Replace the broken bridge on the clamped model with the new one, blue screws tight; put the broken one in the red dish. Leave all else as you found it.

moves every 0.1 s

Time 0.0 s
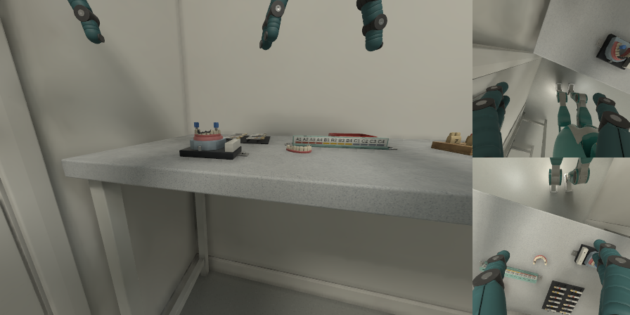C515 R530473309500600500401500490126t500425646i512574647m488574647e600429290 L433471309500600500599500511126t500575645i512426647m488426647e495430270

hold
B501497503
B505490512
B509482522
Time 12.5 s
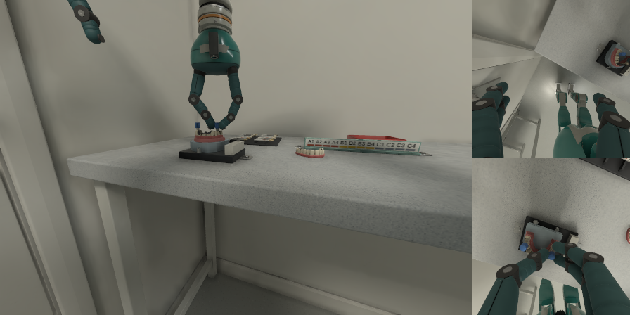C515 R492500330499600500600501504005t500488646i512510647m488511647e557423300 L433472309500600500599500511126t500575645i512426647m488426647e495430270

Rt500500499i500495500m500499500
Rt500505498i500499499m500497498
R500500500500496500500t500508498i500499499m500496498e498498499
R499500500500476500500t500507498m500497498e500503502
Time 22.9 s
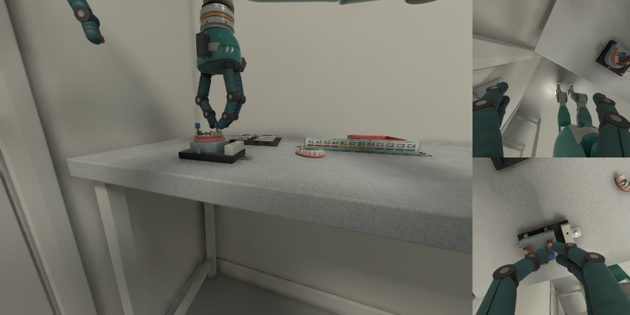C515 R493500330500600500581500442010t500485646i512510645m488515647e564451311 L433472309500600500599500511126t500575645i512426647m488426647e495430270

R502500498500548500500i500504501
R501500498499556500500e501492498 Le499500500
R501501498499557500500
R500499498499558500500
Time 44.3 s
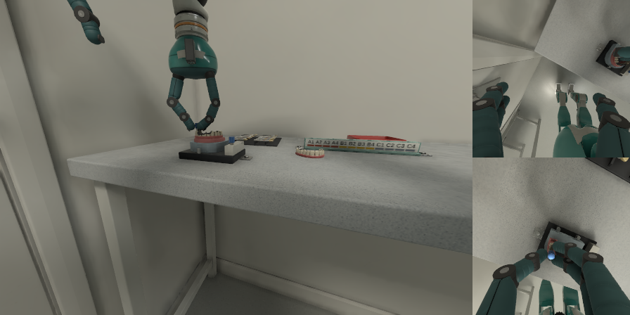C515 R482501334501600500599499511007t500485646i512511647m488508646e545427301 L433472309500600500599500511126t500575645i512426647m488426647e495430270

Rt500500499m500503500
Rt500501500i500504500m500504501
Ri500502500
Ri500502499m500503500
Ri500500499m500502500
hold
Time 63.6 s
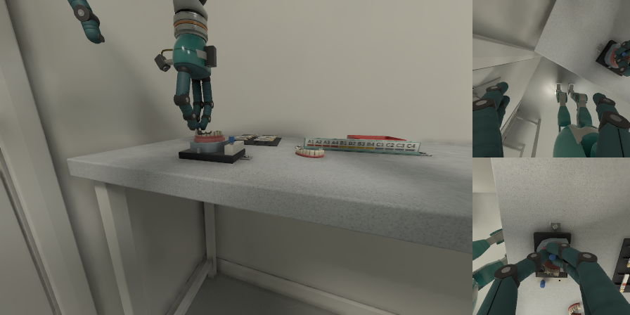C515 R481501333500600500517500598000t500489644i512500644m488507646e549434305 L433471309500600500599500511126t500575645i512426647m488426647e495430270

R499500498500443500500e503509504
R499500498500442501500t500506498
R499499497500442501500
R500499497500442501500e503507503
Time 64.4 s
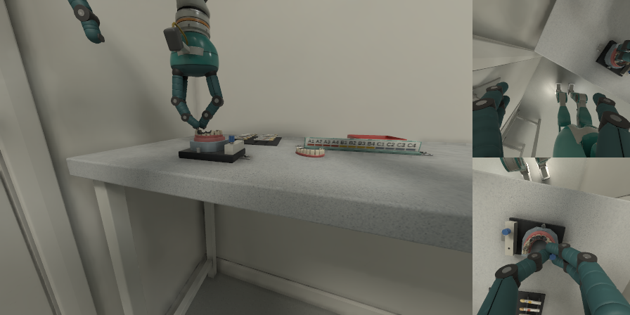C515 R482501332499600500401499512000t500490644i512500644m488508646e552441308 L433471309500600500599500511126t500575645i512426647m488426647e495430269

R501500497500442500500
R501499497500442500500e502506502
R502499498500442500500
R502500498500442500500
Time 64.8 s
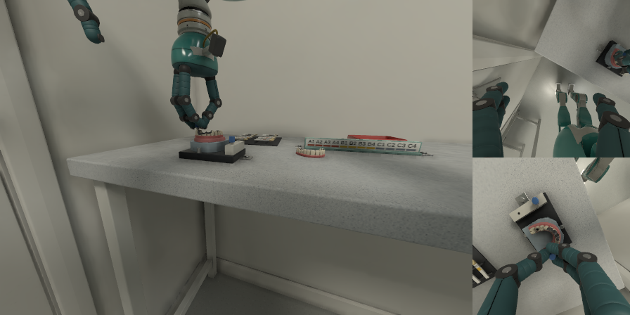C515 R483501333499600500435500424000t500490644i512500644m488507646e554445309 L433472309500600500599500511126t500575645i512426647m488426647e495430269

R502500499500443500500e501507502
R502500499500443500500
R502500499501442500500
R502500500501442500500e500505501
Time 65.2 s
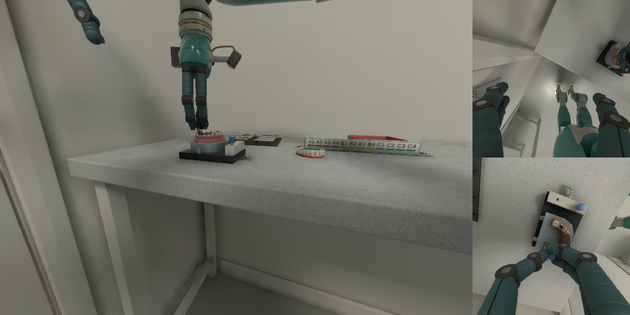C515 R483501333499600500515501401000t500489645i512500644m488507646e554449310 L433472309500600500599500511126t500575645i512426647m488426647e495430269

R502500501500442499500
R502500501500442499500
R502500501501452500500i500499500m500495498e500503501
R502500501501473500500t500502499i500505501m500500499
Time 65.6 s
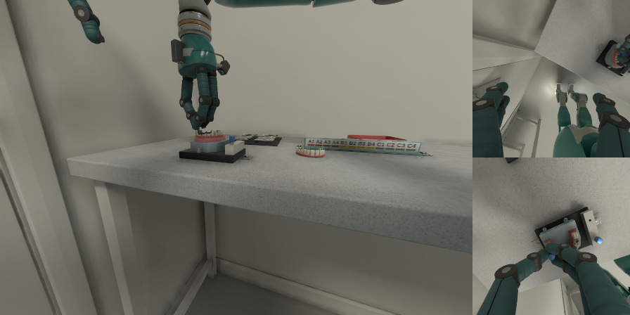C515 R482501334499600500579501438000t500489645i512500644m488506646e553451311 L433472309500600500599500511126t500575645i512426647m488426647e495430270

R502500501500490500500t500498500i500512502m500506500
Rt500496501i500514502m500508501
Rt500496501m500508501
R501500500500500500500m500505501
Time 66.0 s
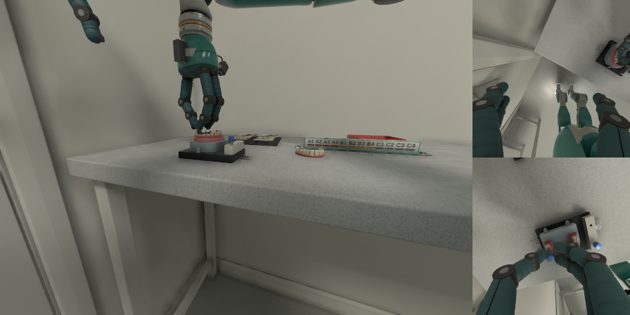C515 R483501334499600500581501442011t500485646i512513646m488514647e553451311 L433471309500600500599500511126t500575645i512426647m488426647e495430270

Rm500502500
hold
R500500500500511500500
R501500499500534499500
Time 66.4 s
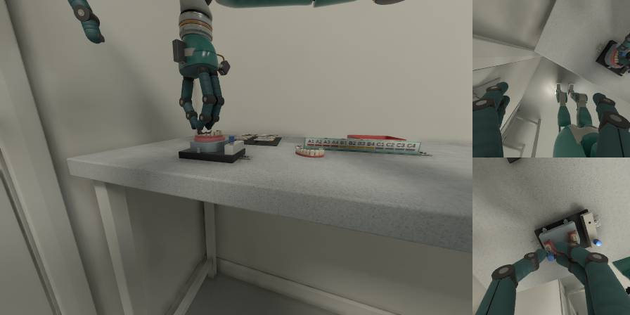C515 R483501334499600500573501432013t500484646i512514647m488515646e553451311 L433471309500600500599500511126t500575645i512426647m488426647e495430270

R501500498499551499500e501495500
R501500498499557500500
R501499498500557500500e502492498
R500500497499557499500
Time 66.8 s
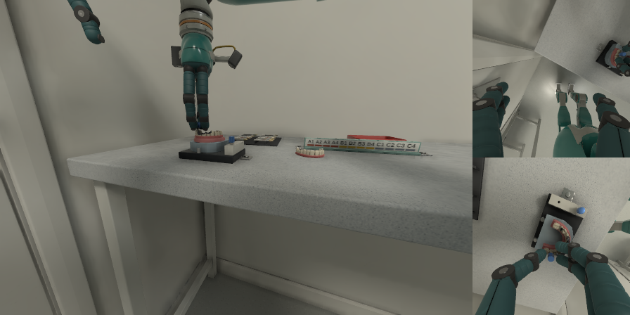C515 R483501333499600500498500400013t500484646i512514647m488515646e554448310 L433472309500600500599500511126t500575645i512426647m488426647e495430270

R499500497499558500500e500492498
R499500498499557500500
R499500498499557499500
R498500498500558499500e498491497
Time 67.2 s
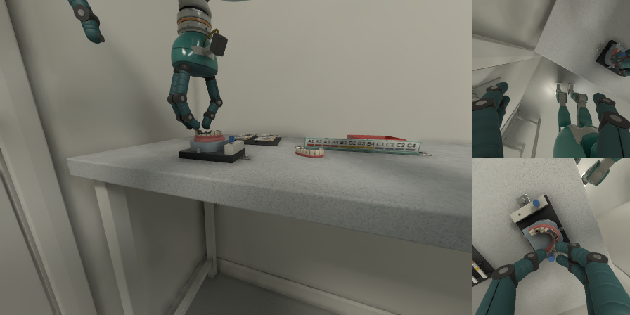C515 R483501332500600500422500437013t500484646i512514647m488515646e553446310 L433471309500600500599500511126t500575645i512426647m488426647e495430270

R498500499500558500500
R498499499499558500500e499491497
R498500500499557500500
R497500500500557500500e496491497
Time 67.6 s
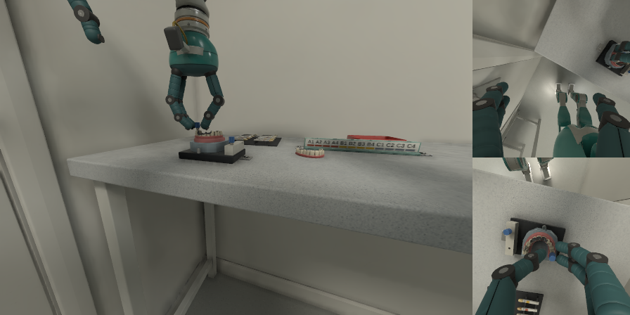C515 R482501332499600500402499519013t500484646i512514647m488515646e552442308 L433472309500600500599500511126t500575645i512426647m488426647e495430270

R497501500499557500500
R498500501499557499500e495491496
R499500502499558499500
R499500502500558500500e495489496
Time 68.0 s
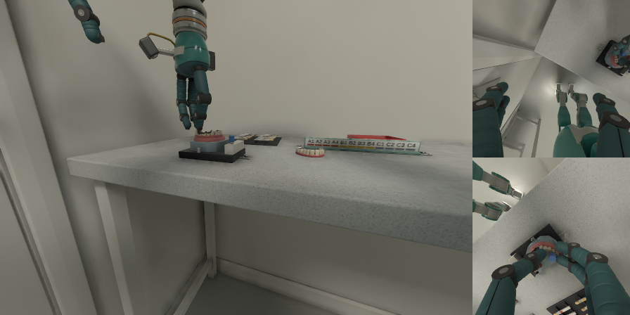C515 R481501332500600499451500587013t500484646i512514647m488515646e550438307 L433471309500600500599500511126t500575645i512426647m488426647e495430270

R499500502500558500500
R499500502500557500500
R500501503500557500500e496491496
R501500502499558500500
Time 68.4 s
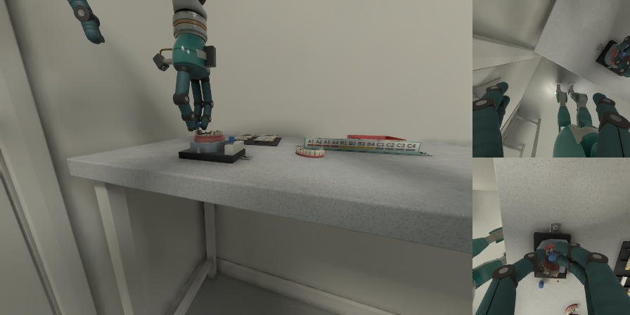C515 R481501333499600500535500594013t500484646i512514647m488515646e549434305 L433472309500600500599500511126t500575645i512426647m488426647e495430270

R501500502499557500500
R502500502500558499500e496489494
R502500501500557499500
R502500500500558500500e496487493
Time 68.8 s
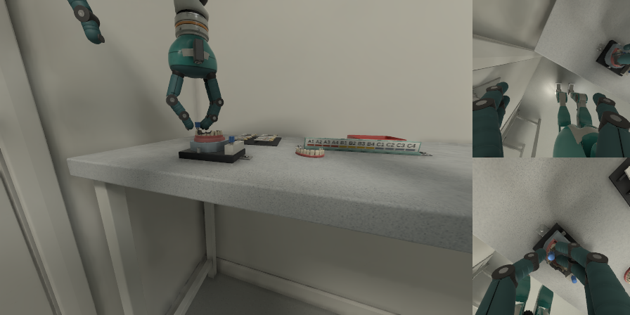C515 R482501334500600500594500534013t500484646i512514647m488515646e547430303 L433472309500600500599500511126t500575645i512426647m488426647e495430270

R502500500500548500500t500506500i500495500m500496500
R501499500500527500500
R500500500500510500500t500506499i500495500m500495500
Rt500500499i500495500m500495500
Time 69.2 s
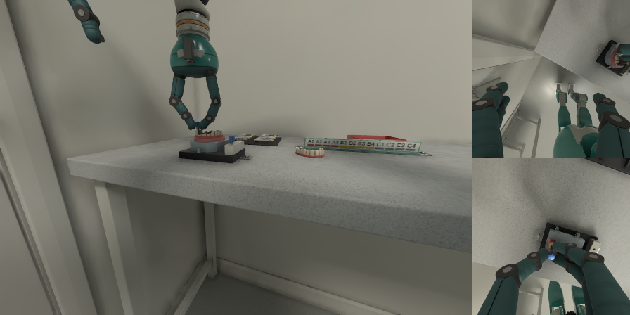C515 R482501334499600500600501499005t500488646i512510647m488511646e547427301 L433471309500600500599500511126t500575645i512426647m488426647e495430270

Ri500495500m500495500
Ri500495500m500495500
Rt500501500i500499500m500499500
R500500500500489500500t500505499i500498499m500498499
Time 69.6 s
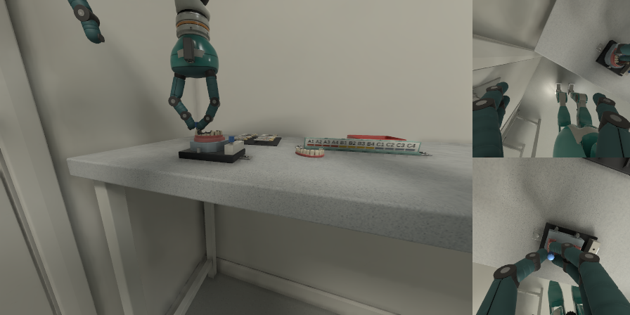C515 R482501334499600500600501501003t500486646i512505647m488508647e546427301 L433471309500600500599500511126t500575645i512426647m488426647e495430270

R499500500500467500500t500506498e501506504
R498500500500449500500t500506498i500498499m500497499
R498500499500443500500
R499500499500443501500i500498499m500496498e503509505
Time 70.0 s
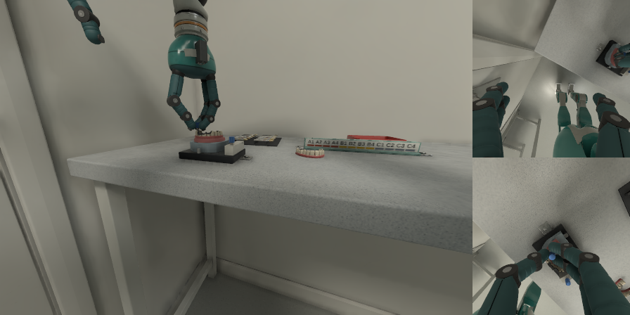C515 R481501333500600500573500568000t500489645i512504646m488508647e548431304 L433472309500600500599500511126t500575645i512426647m488426647e495430270

R499500499500442501500t500505498i500498499m500495498
R498500498501442500500t500506498i500498499
R499500498501442500500t500507497i500498499m500494497e503509504
R499499498500442501500i500498499m500493497
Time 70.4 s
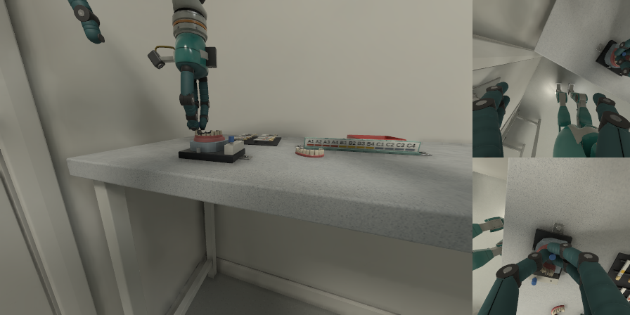C515 R481501333500600500495500600000t500490645i512502645m488508647e549435305 L433471309500600500599500511126t500575645i512426647m488426647e495430270

R499499498500443501500t500507497i500498499
R499499498500443501500t500507497i500498499e504507503
R500499497500442500500
R500499497501442500500
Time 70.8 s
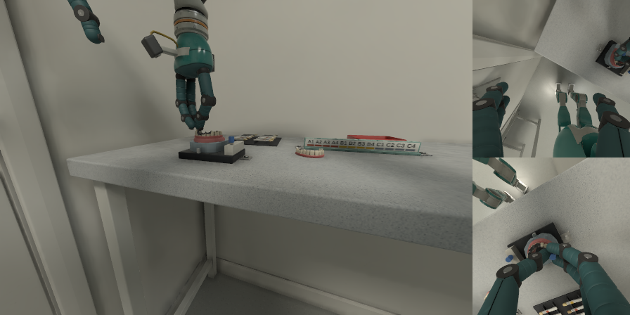C515 R482501332500600500420500560000t500490645i512501644m488508647e551439307 L433472309500600500599500511126t500575645i512426647m488426647e495430269

R500499497500442501500e504508503
R500499497500442501500
R501499497500442500500
R501499497500442500500e502506502
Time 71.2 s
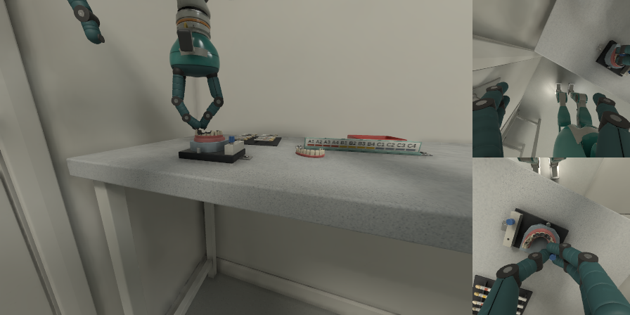C515 R482501332499600500402500478000t500490645i512501644m488508647e553443309 L433472309500600500599500511126t500575645i512426647m488426647e495430269

R501499498500442500500
R502499498500442500500
R502499498500442500500e500506502
R502499499500442500500
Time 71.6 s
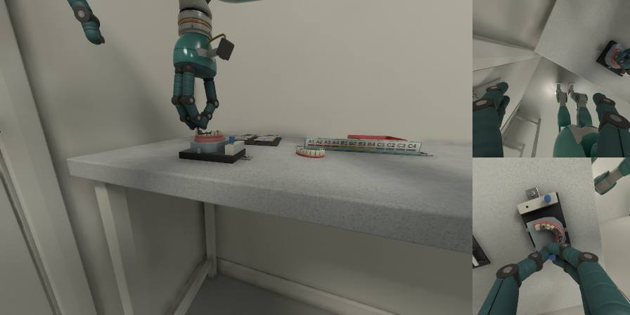C515 R483501333499600500453500412000t500490645i512501644m488508647e554446309 L433472309500600500599500511126t500575645i512426647m488426647e495430269

R502499499500442500500
R502499499501442500500e501504501
R502499500501442500500
R501499501501441500500
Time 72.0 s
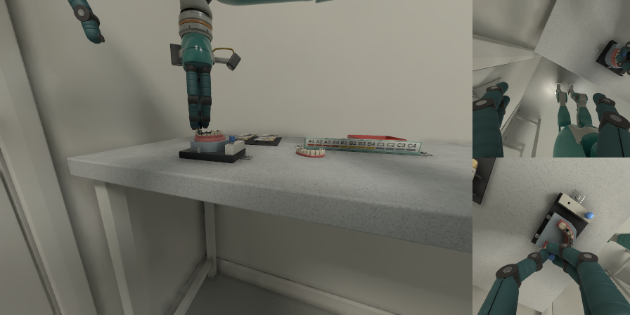C515 R483501333499600500538501407000t500489645i512501644m488508647e554449310 L433472309500600500599500511126t500575645i512426647m488426647e495430270

R501500501500441500500e498504501
R501499501500452499500t500505498m500497499
R502499500501473499500t500501500i500499500m500499500
R502500500501490500500t500499500i500502500m500502500
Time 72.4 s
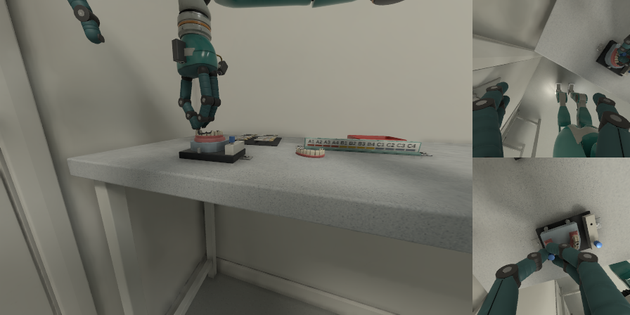C515 R482501334500600500582501443000t500488646i512500644m488508647e553451311 L433472309500600500599500511126t500575645i512426647m488426647e495430270

Rt500498500i500503500m500503500
Rt500497499i500505500m500504499
Rt500496499i500509501m500506500
Rt500496499i500510502
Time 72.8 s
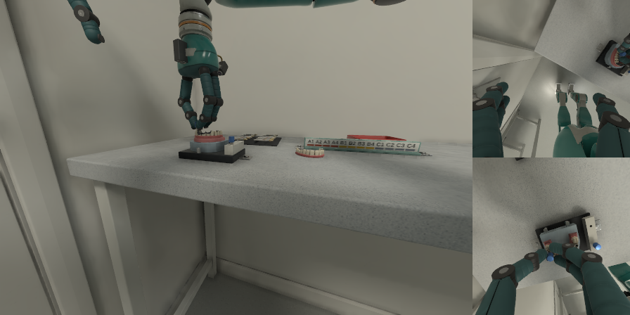C515 R483501334499600500582501443006t500485645i512505644m488512646e553451311 L433472309500600500599500511126t500575645i512426647m488426647e495430270

Rt500499500m500503500
R500499499499517500500t500501500i500505501m500501500
R500499498499541499500i500503501
R500500498499554499500e499495500
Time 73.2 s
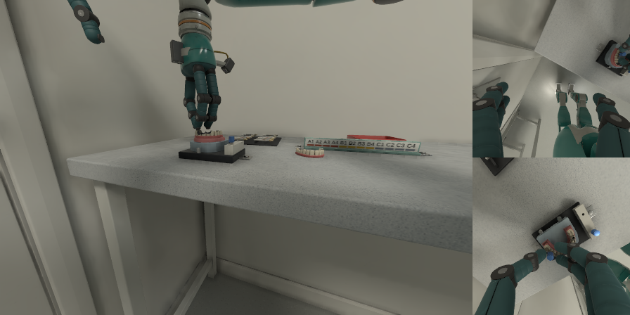C515 R483501333500600500554500416012t500484645i512513646m488514646e553451311 L433472309500600500599500511126t500575645i512426647m488426647e495430270

R500500498499557499500i500502501
R500500499499557499500e499492498 Le500500500
R499500499498558499500
R499500499498558499500
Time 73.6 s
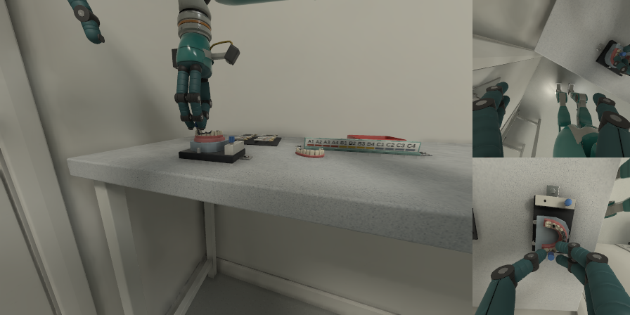C515 R483501333500600498482498402013t500484645i512514647m488514646e553448310 L433472309500600500599500511126t500575645i512426647m488426647e495430270

R498500499499558499500e500494498
R499500500499557500500
R500500500499557500500e503492498
R500501501498557500500
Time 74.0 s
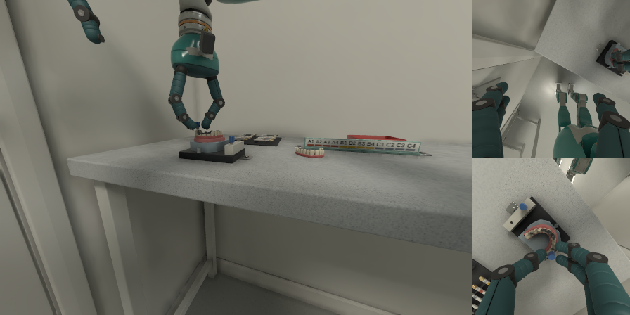C515 R482501333498600498408497460013t500484645i512515647m488514646e553445309 L433471309500600500599500511126t500575645i512426647m488426647e495430270

R500499501498558500500e503490497
R500500501499558500500
R500499500500558501500
R501500500500558501500e504490497
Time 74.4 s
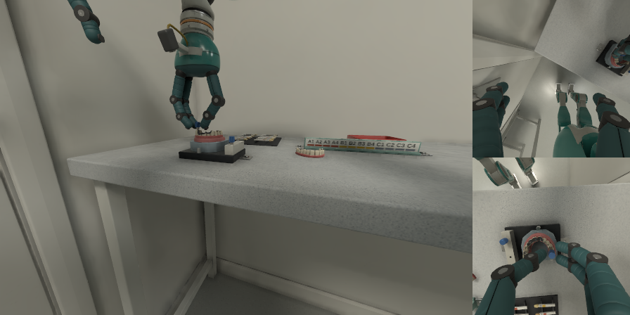C515 R482501333495600500410496544013t500484645i512515647m488514646e554442308 L433472309500600500599500511126t500575645i512426647m488426647e495430270

R502500500499558501500
R501500499499558501500e501488496
R501500499500558500500
R501500499500558500500e497485494
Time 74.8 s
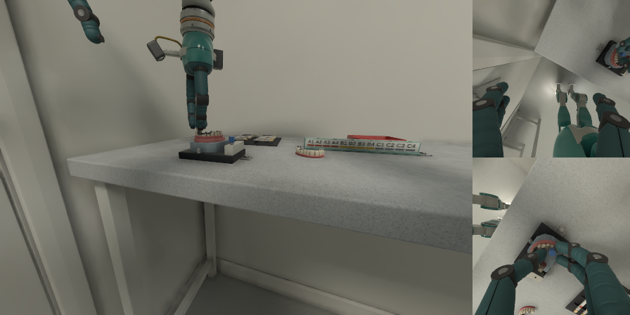C515 R483501333496600504476495597013t500484645i512515647m488514646e555437307 L433472309500600500599500511126t500575645i512426647m488426647e495430270

R501501498500557501500
R500500497500558500500e493486493
R499500497500558500500
R498500497501557500500e487486492
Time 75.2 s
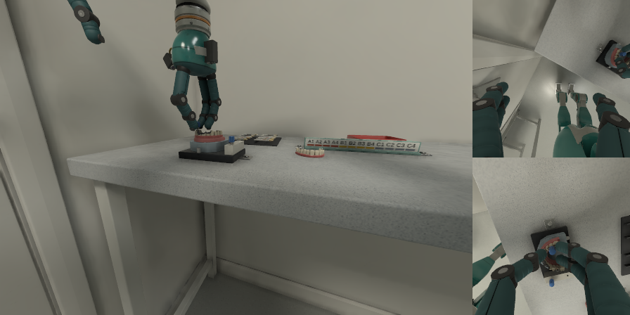C515 R483501332500600507559495581013t500484645i512515647m488514646e552431304 L433472309500600500599500511126t500575645i512426647m488426647e495430270

R498500498501558499500
R498500498500558499500
R497501499500557500500t500501500i500498500m500499500e484492493
R498500500500542500500t500504500i500495500m500495500
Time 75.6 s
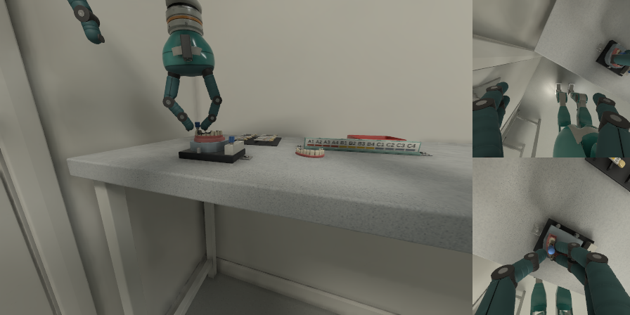C515 R482501331505600505599494510012t500485645i512514647m488514647e545426300 L433472309500600500599500511126t500575645i512426647m488426647e495430270

R499500500500520500500
R500500500500506500500t500504501i500494500m500495500
R500500500t500504501i500499500m500495500
R500500500500500500500t500505500m500495500
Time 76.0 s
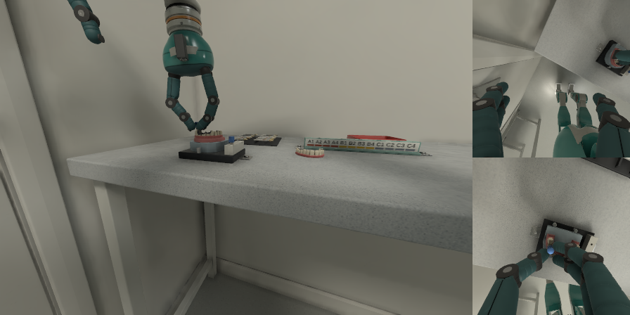C515 R482501331506600504600494499003t500489646i512511647m488508647e544426300 L433472309500600500599500511126t500575645i512426647m488426647e495430270

Rt500501499i500498499m500498500
R500500500t500504498i500494498m500499499
R501500500500483500500t500503498
R502500500500460500500m500499499e510504504
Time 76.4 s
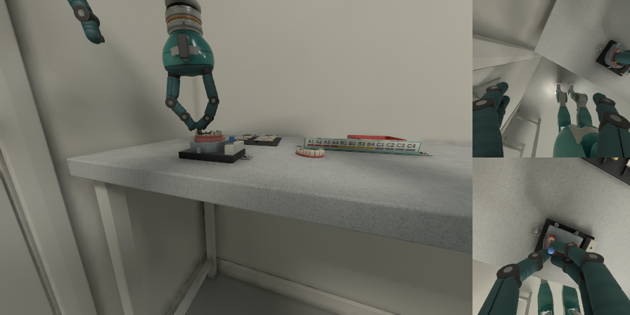C515 R482501331505600505598494517001t500490645i512511647m488506646e545426300 L433472309500600500599500511126t500575645i512426647m488426647e495430270

R503500500500447500500i500494498
R503500501500445500500
R502499502500445501500e515508506
R501499502500445501500
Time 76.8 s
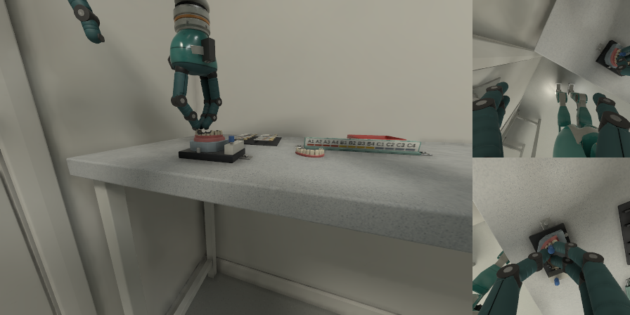C515 R483501332500600507562494578001t500490645i512511647m488506646e551429303 L433471309500600500599500511126t500575645i512426647m488426647e495430270

R501499502501443501500
R501500503501443500500i500493497e511513507
R500500503500444500500t500503499i500492497
R499500502500444500500m500499500e504513506
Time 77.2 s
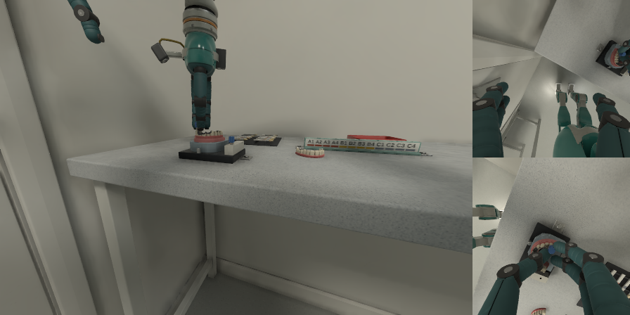C515 R484501333494600505472493596000t500491645i512511648m488506646e556435306 L433472309500600500599500511126t500575645i512426647m488426647e495430270

R498500502500444500500t500504499i500491497
R498499502500443500500
R498500501500444500500e498512504
R497500500500444500500i500491496m500499499
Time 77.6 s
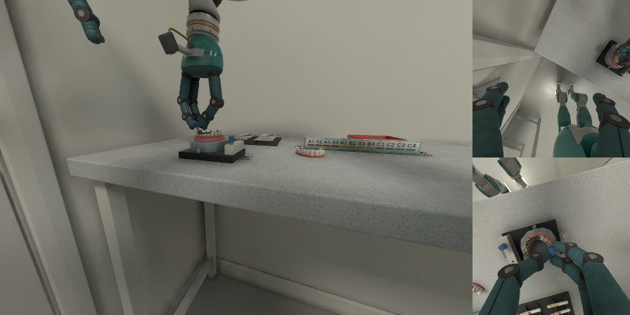C515 R483501334492600499410493543000t500491645i512511648m488505646e557441308 L433472309500600500599500511126t500575645i512426647m488426647e495430270

R496500500500444500500
R497500499500444500500e491511503
R497500499500444500500
R497500498500444500500e489507501
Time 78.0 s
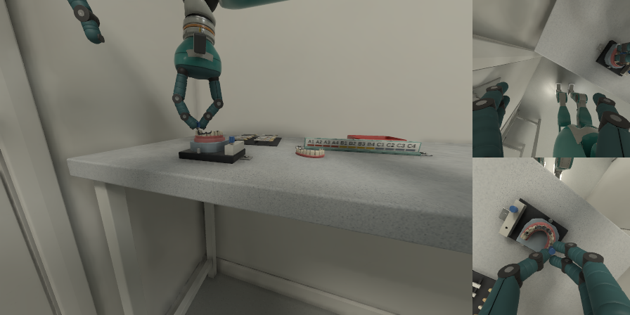C515 R482501335495600494408493461000t500491646i512511647m488504645e553446309 L433472309500600500599500511126t500575645i512426647m488426647e495430270

R497501497500444500500
R498501497500444500500
R498500497500458500500
R500499498500480500500e496498499 Le500500499
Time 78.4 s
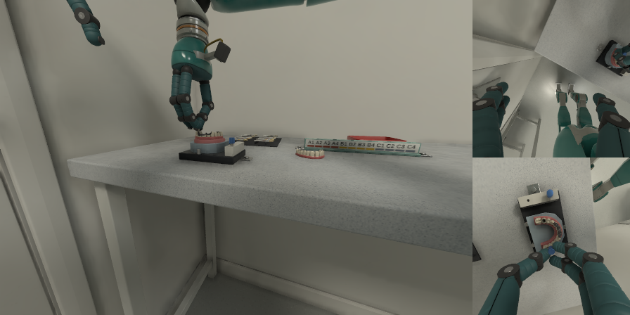C515 R481501334500600492454493412000t500490646i512510647m488504645e549450310 L433472309500600500599500511126t500575645i512426647m488426647e495430269

R500499499500493500500
hold
R500499499
hold
hold
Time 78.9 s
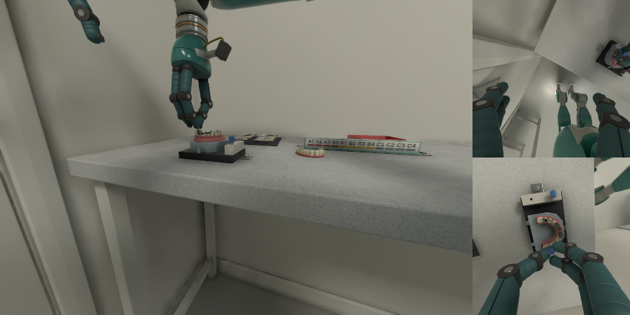C515 R480500334500600492456493410000t500490646i512510647m488504645e549448310 L433472309500600500599500511126t500575645i512426647m488426647e495429269

R501495499
R501489499
R501485500
R502484500
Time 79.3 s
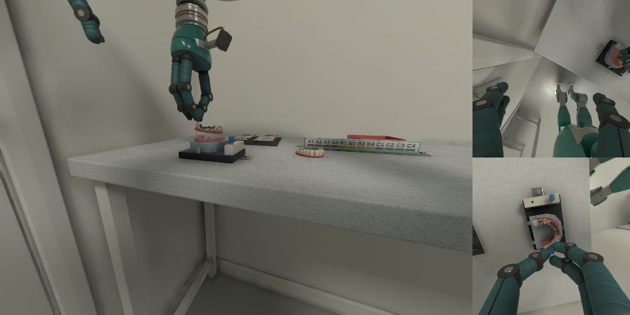C515 R481495334500600492456493410000t500490646i512510647m488504645e548446309 L433472309500600500599500511126t500575645i512426647m488426647e495429269

R511489499500499499500
R524496498500498500500
R536501496500491500500
R542502495500482500500e540499500
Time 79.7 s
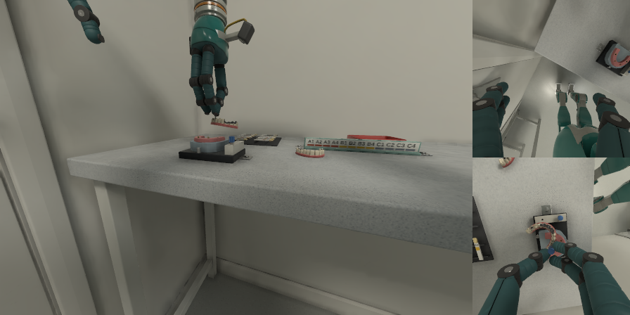C515 R493494332501600492466493406000t500490646i512510647m488504645e558445309 L433472309500600500599500511126t500575645i512426647m488426647e495430269

R536508495500481500500
R523515496500486500500
R512518498500492500500
R504516499
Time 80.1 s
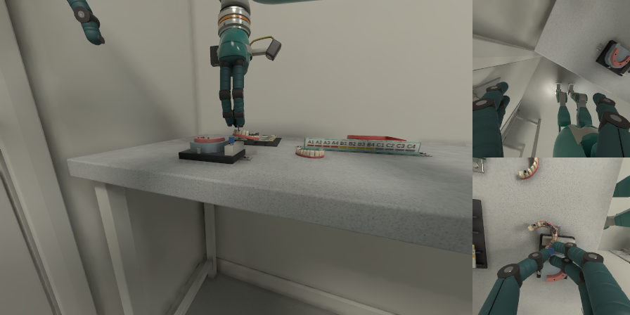C515 R502500330502600493483493402000t500490646i512510647m488504645e569448309 L433472309500600500599500511126t500575645i512426647m488426647e495430269

R500511500
hold
hold
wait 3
Rt500505498i500493498
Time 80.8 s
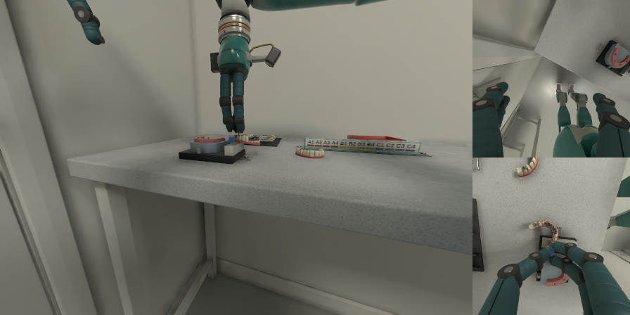C515 R502502331502600493483493402000t500490646i512510647m488504645e570450310 L433472309500600500599500511126t500575645i512426647m488426647e495430269

hold
hold
hold
R499501500
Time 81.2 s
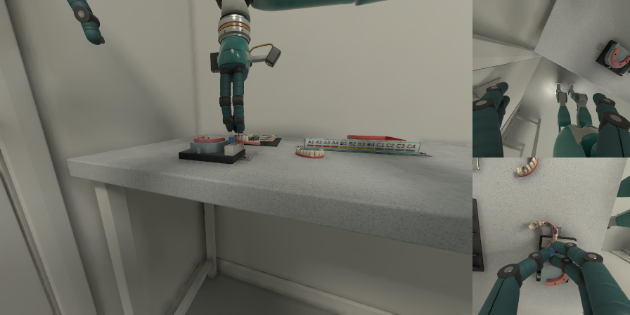C515 R502502331502600493483493402000t500490646i512510647m488504645e570450310 L433472309500600500599500511126t500575645i512426647m488426647e495430269

hold
R499502501
R499504501
R499505500
